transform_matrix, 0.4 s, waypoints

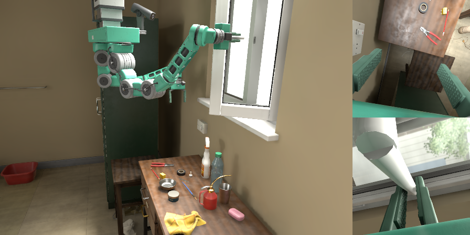R 446 -697 918, 100 9 -1, 0 0 100, 16. L 478 -28 473, -4 -21 -98, -99 15 1, 104. Base. Camera -392 -1670 875, 45 85 -28, 89 -46 3
right matrix: -0.088 0.005 0.996 0.446 0.996 0.004 0.088 -0.697 -0.004 1.000 -0.005 0.918; gripper: 0.016
left matrix: -0.146 -0.988 -0.042 0.478 -0.966 0.152 -0.208 -0.028 0.212 0.010 -0.977 0.473; gripper: 0.104
base: 0.000 0.000 0.000

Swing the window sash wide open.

right matrix: -0.321 0.001 0.947 0.415 0.947 0.003 0.321 -0.756 -0.003 1.000 -0.002 0.922; gripper: 0.000
left matrix: -0.146 -0.988 -0.042 0.478 -0.966 0.152 -0.207 -0.029 0.211 0.010 -0.977 0.474
